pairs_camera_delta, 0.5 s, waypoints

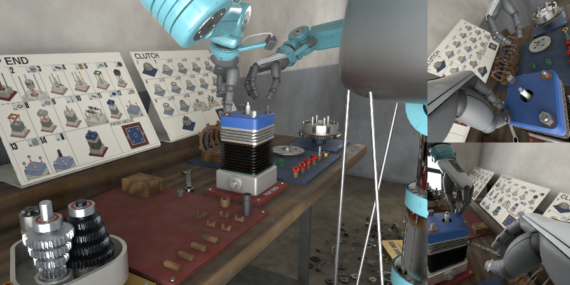R 134 -132 1097, -13 95 -27, -98 -16 -9, 21, tips 15 29 125, 21 65 125, 4 65 125. L 31 -82 929, 0 97 23, 15 23 -96, 0, tips 15 -37 124, 16 -59 125, 6 -44 67. Base. Camera 340, -1 -97 -23

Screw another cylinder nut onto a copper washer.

R: position x=+1 y=+0 z=+0 grip=-1 thumb thumb_x=+1 thumb_y=+1 thumb_z=+0 index index_x=+0 index_y=+0 index_z=+0 middle middle_x=+0 middle_y=+0 middle_z=+0 | L: position x=-1 y=+1 z=+0 rotation rx=+0.1 ry=+53.1 rz=+12.5 thumb thumb_x=+2 thumb_y=-14 thumb_z=-5 index index_x=+3 index_y=+14 index_z=-5 middle middle_x=+0 middle_y=-1 middle_z=-4
